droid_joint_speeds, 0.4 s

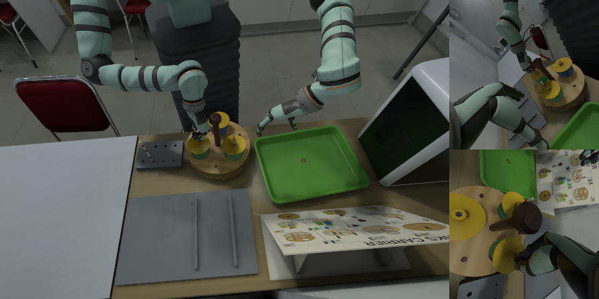R joints 31 25 -52 100 57 -115 69, 386 -122 170, -25 -40 -88, 87 31 -39, 0, tips 13 35 104, 20 42 106, 5 42 106. L joints 62 29 -54 53 127 -89 -53, 526 93 267, 0 0 -100, 23 97 0, 81, tips 13 10 103, 17 -88 105, 3 -90 106. Torso joints 396. Base. Camera 829 -149 756, -51 14 -85, 33 94 -4

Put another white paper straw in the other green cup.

[0.00, 0.00, 0.00, 0.00, 0.00, 0.00, 0.00, 0.46, -0.001, -0.098, 0.001, -0.012, 0.110, 0.001, -0.001, -0.020, -0.090, 0.00, 0.00, 0.00, 0.00, 0.00, 0.00, 0.00, 0.00, 0.000, 0.000, 0.000, 0.000, 0.000, 0.000, 0.000, 0.000, 0.000, 0.000, 0.000, 0.000, 0.000]
